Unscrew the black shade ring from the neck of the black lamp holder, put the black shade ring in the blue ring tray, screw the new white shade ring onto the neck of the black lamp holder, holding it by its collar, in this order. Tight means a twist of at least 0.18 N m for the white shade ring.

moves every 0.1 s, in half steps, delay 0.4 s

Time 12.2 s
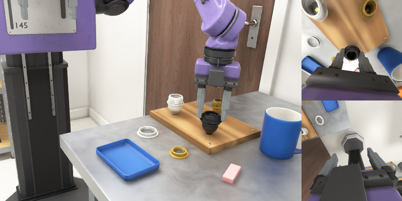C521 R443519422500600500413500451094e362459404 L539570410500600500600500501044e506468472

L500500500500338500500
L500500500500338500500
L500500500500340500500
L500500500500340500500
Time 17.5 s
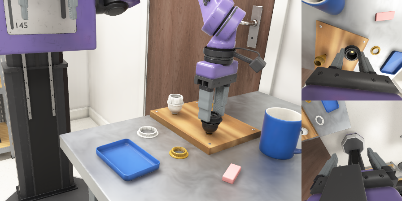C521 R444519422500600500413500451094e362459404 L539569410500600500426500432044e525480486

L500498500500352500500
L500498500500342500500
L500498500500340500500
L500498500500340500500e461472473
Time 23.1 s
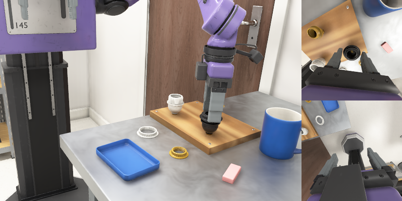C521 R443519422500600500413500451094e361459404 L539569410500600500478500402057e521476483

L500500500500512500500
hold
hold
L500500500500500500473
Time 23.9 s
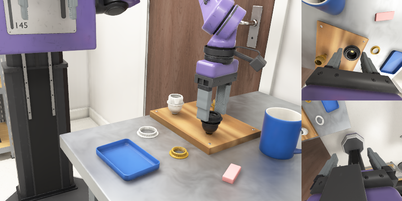C521 R443519422500600500413500451094e362459404 L539569410500600500426500432057e525480485

L500500500500450500500
L500498500500402500500e482480490
L500498500500362500500
L500498500500346500500
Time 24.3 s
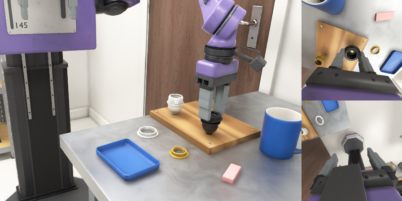C521 R443519422500600500413500451094e362459404 L539569410500600500427500432044e525480485

L500498500500342500500
L500498500500340500500
L500498500500340500500
L500498500500338500500
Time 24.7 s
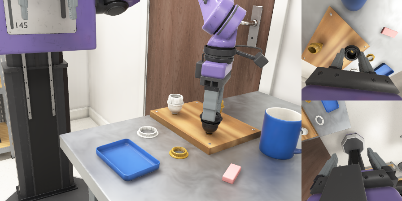C521 R443519422500600500413500451094e362459404 L539569410500600500480500402044e521476483

L500498500500340500500
L500498500500340500500
L500498500500340500500
L500498500502340501500
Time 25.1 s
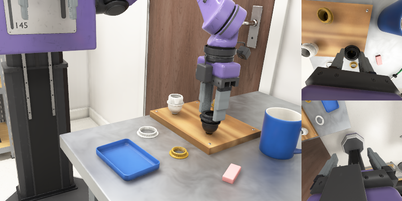C521 R444519422500600500413500451094e362459404 L539569410500600500563500422044e514471478

L500498500502338501500
L500498500502340501500
L500498500500340500500
L500498500500340500500
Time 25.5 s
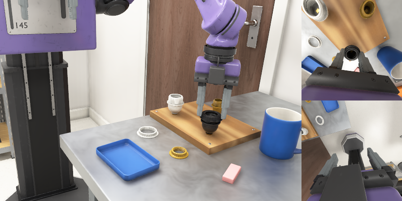C521 R443519422500600500413500451094e362459404 L539569410500600499600500500044e506468473

L500498500500338500500
L500498500500338500500
L500498500500340500500
L500498500500340500500
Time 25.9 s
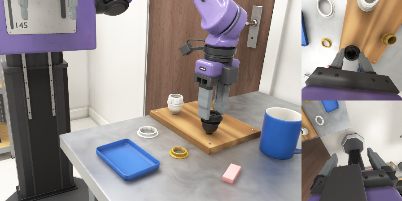C521 R443519422500600500413500451094e362459404 L539568410500600500563500578044e498467467

L500498500501340498500
L500498500501340498500
L500498500501340498500
L500498500500340500500
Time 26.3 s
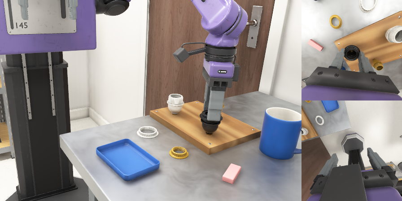C521 R444519422500600500413500451094e362459404 L539568410499600500479500598044e492468463

L500498500500340500500
L500498500500348500513
L500498500500388500500
L500498500500436500500
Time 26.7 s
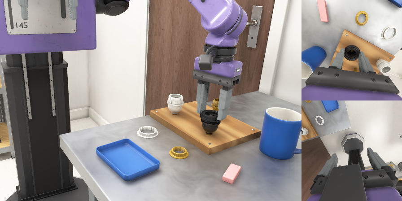C521 R444519422500600500413500451094e362459404 L539568410500600500411500545044e486470459

hold
L499502502500502500500
L499502502500548500500
L499502502500598500500e526486516
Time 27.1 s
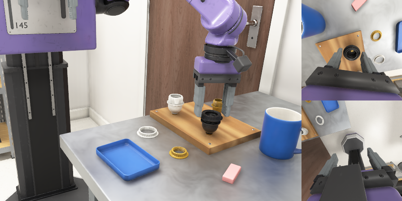C521 R443519422500600500413500451094e362459404 L539568410500600499402500478057e482472457

L500500500500638500500
L500498500501656498500
L501498498501660498500
L500498500500660500500
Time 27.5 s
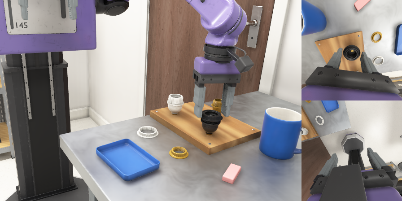C521 R443519422500600500413500451094e362459404 L539568410500600500400500495057e484471458

L500500500500660500500
L500500500500660500500
L500500500500660500500
L500500500500660500500
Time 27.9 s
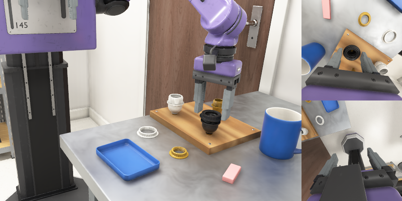C521 R443519422500600500413500451094e362459404 L539568410500600500432500573057e489469461

L500500500500660500500
L500500500500660500500
L500500500500660500500
L500500500500660500500
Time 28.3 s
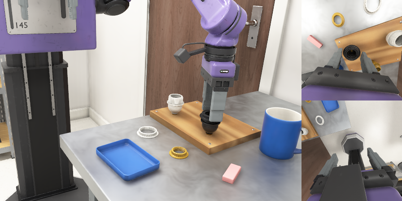C521 R443519422500600500413500451094e362459404 L539568410500600500513500599057e496467466

L500500500500662500500
L500500500500662500500
L500500500500660500500
L500500500500660500500
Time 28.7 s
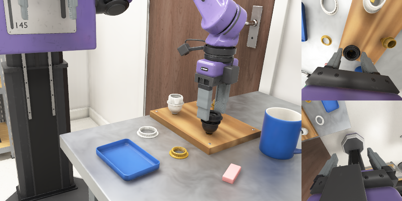C521 R443519422500600500413500451094e362459404 L539568410500600500585500552057e504467471

L500500500500660500500
L500500500498660499500
L500500500498660499500
L500500500498660499500
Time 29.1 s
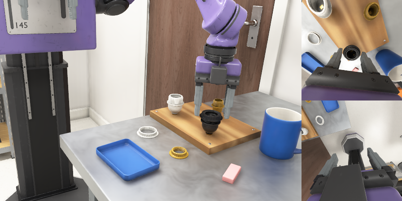C521 R443519422500600500413500451094e361459404 L539568410500600500594500466057e512470476

L500500500500660500500
L500498500501660498500
L500500500500660500500
L500500500498652499500e535538527
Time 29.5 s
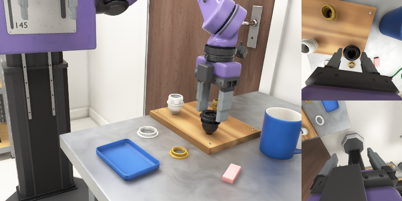C521 R443519422500600500413500451094e361459404 L539568410500600500533500405057e519474481

L500500500500610500500
L500500500498562499500
hold
L500500500500506500500
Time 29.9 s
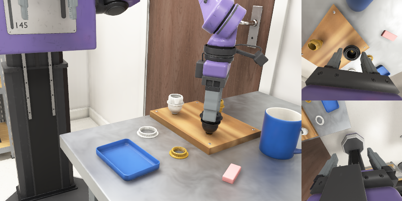C521 R443519422500600500413500451094e361459404 L539568410500600500448500415057e524479485

hold
hold
hold
L500500500500500500473
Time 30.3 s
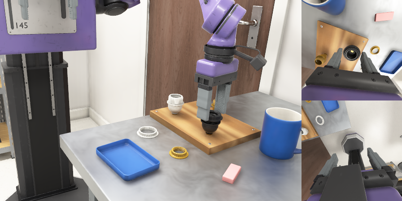C521 R443519422500600500413500451094e362459404 L539568410500600500426500432057e526481487

hold
hold
hold
L499500502500472500500
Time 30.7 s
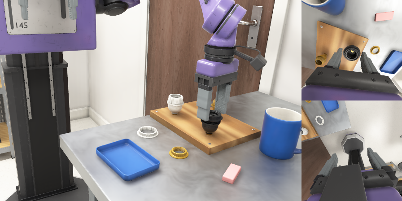C521 R444519422500600500413500451094e362459404 L539568410500600500426500432045e526481486

L499500502500426500500
L499500502500380500500
L499500502500352500500
L498500499500342500500
L498500499500340500500
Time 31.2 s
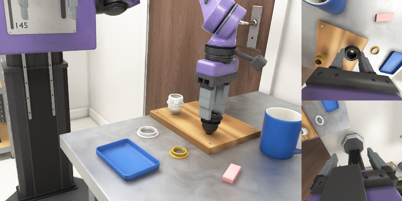C521 R443519422500600500413500451094e362459404 L539568410500600500435500424044e525480486

L498500499500340500500e463470474
L498500499500340500500
L500500500500340500500
L500500500500338500500
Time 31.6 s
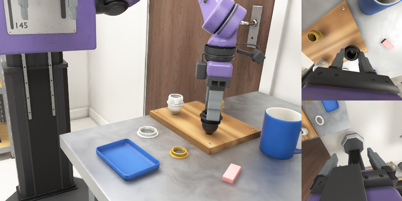C521 R443519422500600500413500451094e362459404 L539568410500600500513500401044e520475482

L500500500500338500500
L500500500500338500500
L500500500500340500500
L500500500500340500500
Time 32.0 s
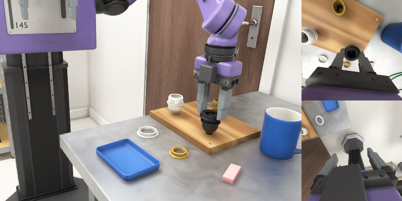C521 R443519422500600500413500451094e362459404 L539568410500600500585500447044e513470478

L500498500500340500500
L500498500500340500500
L500498500500340500500
L500498500500340500500
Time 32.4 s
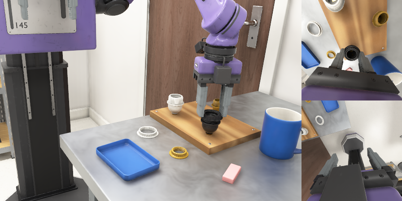C521 R443519422500600500413500451094e362459404 L539568410500600500594500533044e505467472

L500498500500340500500
L500498500500340500500
L500498500500340500500
L502498501500338500500
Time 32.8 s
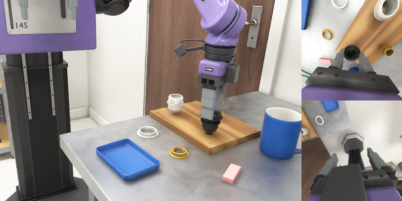C521 R443519422500600500413500451094e362459404 L539568410500600500534500594044e497467467

L502498501500338500500
L502498501501340498500
L502498501501340498500
L502498501503340499500
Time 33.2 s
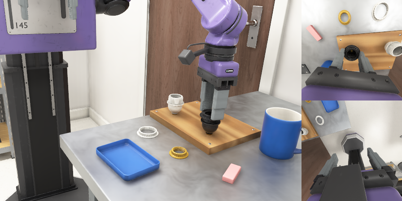C521 R444519422500600500413500451094e362459404 L539568410499600500448500585044e491468462

L500498500500366500513
L500498500500412500500
hold
hold
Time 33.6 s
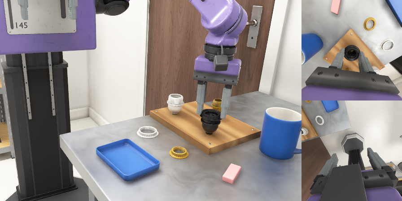C521 R443519422500600500413500451094e362459404 L539568410500600500401500513044e485470459

hold
L499500502
L499500502500528500500
L499502502500574500500
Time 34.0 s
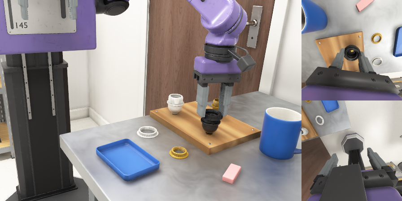C521 R444519422500600500413500451094e362459404 L539568410500600499403500475057e483471458

L500500500500620500500
L500500500500648500500
L500498500500658500500
L500500500500660500500
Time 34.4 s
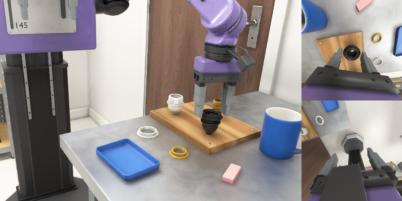C521 R443519422500600500413500451094e362459404 L539568410500600500401500487057e484471458

L500500500500660500500
L500500500500660500500
L500498500500660500500
L500498500500662500500
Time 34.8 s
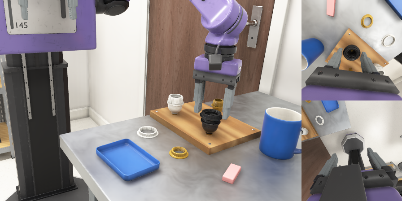C521 R443519422500600500413500451094e361459404 L539568410500600500424500565057e489469461

L500500500500662500500
L500500500500660500500
L500500500500660500500
L500500500500660500500
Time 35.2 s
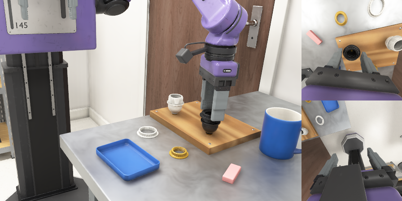C521 R443519422500600500413500451094e361459404 L539568410500600500502500600057e496467466

L500500500500660500500
L500500500500660500500
L500500500500660500500
L500500500500660500500
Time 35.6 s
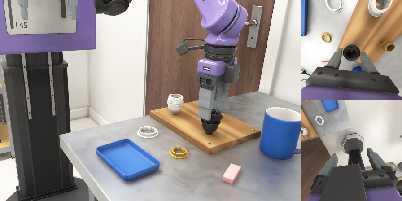C521 R443519422500600500413500451094e361459404 L539568410500600500579500561057e503467471

L500500500500660500500
L500500500500660500500
L500498500500660500500
L500498500500660500500
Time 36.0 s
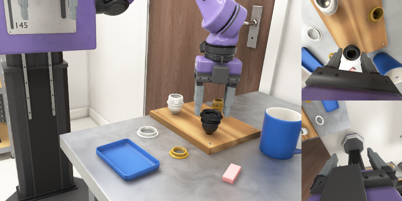C521 R443519422500600500413500451094e361459404 L539568410500600500597500477057e511469476

L500500500500660500500
L500500500500660500500
L500500500500660500500
L500500500500660500500
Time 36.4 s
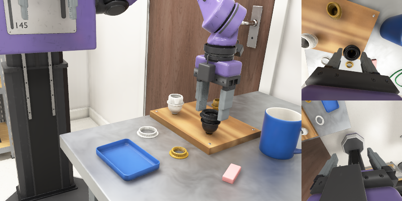C521 R443519422500600500413500451094e361459404 L539568410500600500543500410057e518473481

L500500500500634500500
L500500500499586502500
L500500500499540502500
hold
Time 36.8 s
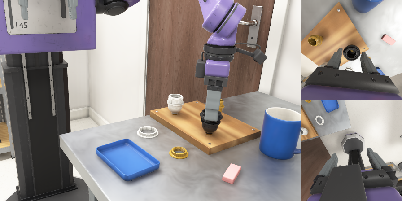C521 R443519422500600500413500451094e361459404 L539568410500600500457501410057e524478485

hold
hold
L500500500500500500473
hold
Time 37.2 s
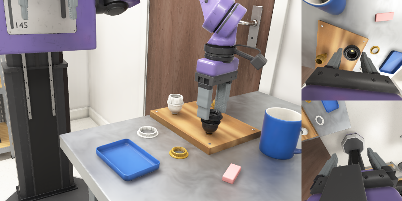C521 R444519422500600500413500451094e362459404 L539568410500600500426500432057e526481486

hold
hold
L500500500500492500500
L500500500500450500500
L500500500500402500500e484480490
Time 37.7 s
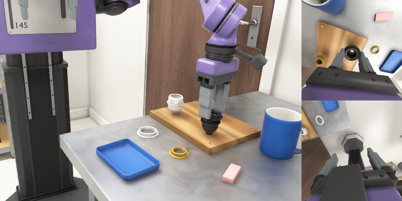C521 R443519422500600500413500451094e362459404 L539568410500600500426500432044e526481486

L500498500500364500500
L500498500500346500500
L500498500500342500500
L500498500500340500500
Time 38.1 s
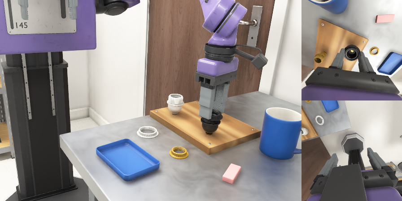C521 R443519422500600500413500451094e362459404 L539568410500600500442500419044e525479485

L500498500500340500500
L500498500500338500500
L500498500500338500500
L500498500502338501500e454480469
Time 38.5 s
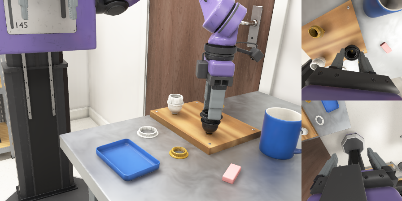C521 R444519422500600500413500451094e362459404 L539568410500600500523500403044e519474482

L500498500502340501500
L500498500502340501500
L500498500502340501500
L500498500502340501500
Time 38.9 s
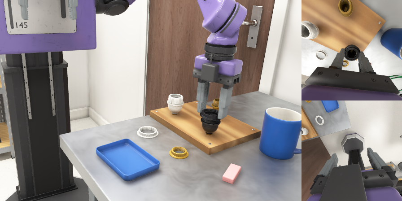C521 R443519422500600500413500451094e362459404 L539568410500600499590500457044e512469477

L500498500500340500500
L500498500500340500500
L500498500500340500500
L500498500500340500500
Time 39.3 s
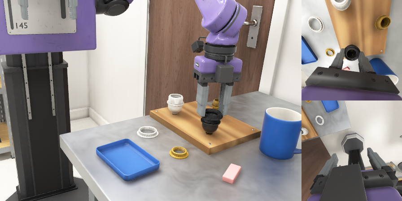C521 R443519422500600500413500451094e362459404 L539568410500600500590500543044e504467471

L500498500500340500500
L500498500500338500500
L500498500500338500500
L500498500501340498500
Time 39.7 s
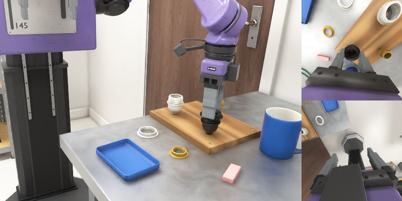C521 R444519422500600500413500451094e362459404 L539567410500600500523500597044e496467466

L500498500501340498500
L500498500501340498500
L502498501500340500500
L500498500500348500513
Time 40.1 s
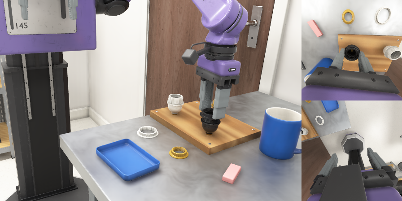C521 R444519422500600500413500451094e362459404 L539567410499600500439500579044e490468462

L500498500500388500500
hold
hold
L502500501500502500500
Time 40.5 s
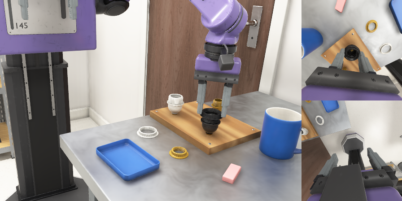C521 R443519422500600500413500451094e362459404 L539567410500600499400500503046e484471459

L499500502501548498500
L499500502501598498500
L499500502500638500500
L500500500500654500500
